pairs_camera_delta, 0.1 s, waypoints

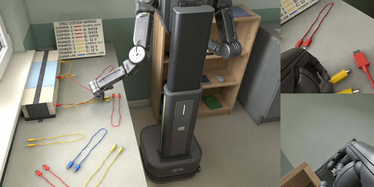R 280 -452 1776, -43 -8 90, -46 -84 -30, 12, tips 14 22 90, 14 57 91, 5 36 62, -8 33 56, -18 33 50. L -228 33 1551, 19 73 66, 34 58 -74, 0, tips 14 -32 90, 15 -46 92, 6 -36 62, -8 -34 55, -18 -33 50. Base. Camera 1783, 1 -79 -62

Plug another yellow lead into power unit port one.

R: position x=-1 y=+0 z=-1 rotation rx=-0.1 ry=+0.1 rz=+0.2 grip=+1 thumb thumb_x=+0 thumb_y=+0 thumb_z=+0 index index_x=+0 index_y=+0 index_z=-1 middle middle_x=+0 middle_y=+0 middle_z=+0 ring ring_x=+0 ring_y=+0 ring_z=+0 little little_x=+0 little_y=+0 little_z=+0 | L: position x=+0 y=+1 z=+0 rotation rx=+0.0 ry=+0.1 rz=-0.4 thumb thumb_x=+1 thumb_y=-1 thumb_z=-1 index index_x=+1 index_y=+3 index_z=-2 middle middle_x=+0 middle_y=+0 middle_z=+0 ring ring_x=+0 ring_y=+0 ring_z=+0 little little_x=+0 little_y=+0 little_z=+0 | base forward=+0 left=+0 turn_left=+0.0
